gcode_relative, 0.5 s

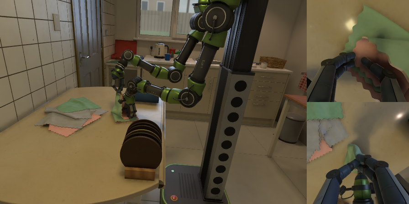R 591 -75 938, 0 0 -100, -67 -74 0, 0, tips 0 -4 145, 12 4 146, -12 -1 145. L 494 8 799, -7 7 -99, 74 -66 -10, 13, tips 0 16 145, 12 -14 147, -12 -14 147. Base. Camera 305 1119 1342, 3 -93 -36, -100 -6 6

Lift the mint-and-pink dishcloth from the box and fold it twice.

T2 G91 G1 X1.9 Y-2.4 Z0.6 A1.3 B1.4 C0.0 S0.0
T2 M100 (thumb) 0.0 -7.1 -0.5
T2 M100 (index) 0.0 7.8 0.2
T2 M100 (middle) 0.0 6.9 0.2
